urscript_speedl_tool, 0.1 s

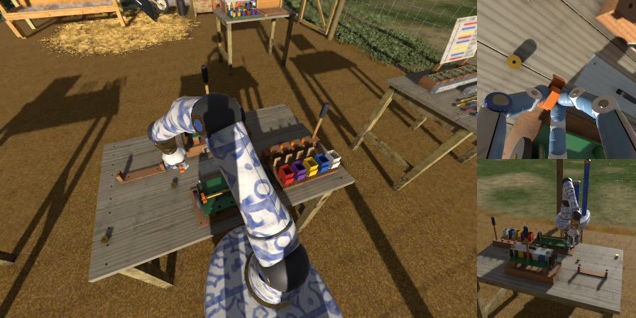R -254 656 510, 2 98 22, 92 -10 39, 7, tips 0 -18 147, 7 5 144, -5 5 145. Base. Camera 784, 0 77 64, 100 0 0

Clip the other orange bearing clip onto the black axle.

speedl(in_tool([0.000, 0.000, 0.000, 0.00, 0.00, 0.00]), a=5)
rq_move(255)
set_thumb([0.000, 0.000, 0.000])
set_index([0.000, 0.000, 0.000])
set_middle([0.000, 0.000, 0.000])
set_base([0.007, -0.267, 0.00])
